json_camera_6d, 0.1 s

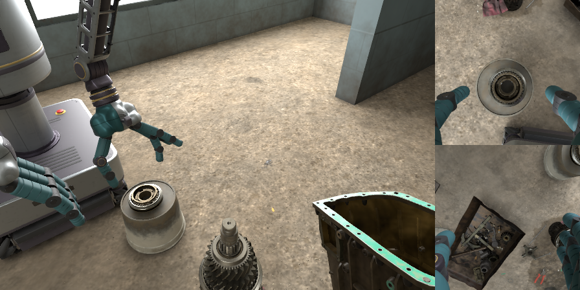R -413 176 592, 4 79 61, 82 -38 43, 202, tips 0 -119 232, 37 116 235, 0 116 235, -37 116 235. L -276 75 1001, 30 89 33, -74 44 -52, 149, tips 0 90 232, 37 -164 207, 0 -88 234, -37 -164 207. Camera 1004, -4 -79 -61
{"right": {"position": [-0.413, 0.176, 0.592], "rotation": [-0.573, -0.485, 0.660, 0.819, -0.377, 0.433], "gripper": 0.202, "thumb": [0.000, -0.119, 0.232], "index": [0.037, 0.116, 0.235], "middle": [0.000, 0.116, 0.235], "ring": [-0.037, 0.116, 0.235]}, "left": {"position": [-0.276, 0.075, 1.001], "rotation": [0.607, 0.087, -0.790, -0.735, 0.440, -0.516], "gripper": 0.149, "thumb": [0.000, 0.090, 0.232], "index": [0.037, -0.164, 0.207], "middle": [0.000, -0.088, 0.234], "ring": [-0.037, -0.164, 0.207]}}

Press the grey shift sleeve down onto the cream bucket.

{"right": {"position": [-0.413, 0.176, 0.592], "rotation": [-0.573, -0.484, 0.661, 0.818, -0.378, 0.433], "gripper": 0.202, "thumb": [0.000, -0.119, 0.232], "index": [0.037, 0.116, 0.235], "middle": [0.000, 0.116, 0.235], "ring": [-0.037, 0.116, 0.235]}, "left": {"position": [-0.277, 0.054, 0.983], "rotation": [0.607, 0.087, -0.790, -0.735, 0.440, -0.516], "gripper": 0.150, "thumb": [0.000, 0.091, 0.232], "index": [0.037, -0.164, 0.207], "middle": [0.000, -0.088, 0.234], "ring": [-0.037, -0.164, 0.207]}}
